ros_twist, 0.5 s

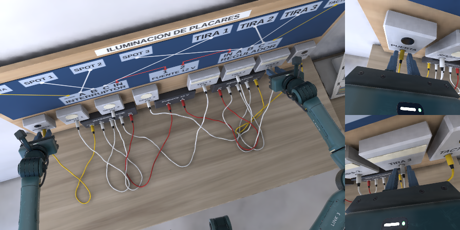R 691 -442 177, 71 1 -71, 1 -100 0, 24. L 684 437 175, 68 0 -74, -1 -100 0, 24. Base. Camera 334 64 1269, 26 -8 -96, -27 -96 0

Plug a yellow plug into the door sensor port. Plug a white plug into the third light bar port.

right_twist: {linear: {x: -0.061, y: 0.000, z: 0.035}, angular: {x: 0.00, y: 0.00, z: 0.00}}
right_gripper: {position: 0.044}
left_twist: {linear: {x: -0.060, y: 0.000, z: 0.034}, angular: {x: 0.00, y: 0.00, z: 0.02}}
left_gripper: {position: 0.044}
cmd_vel: {linear: {x: -0.001, y: 0.000}, angular: {z: 0.000}}
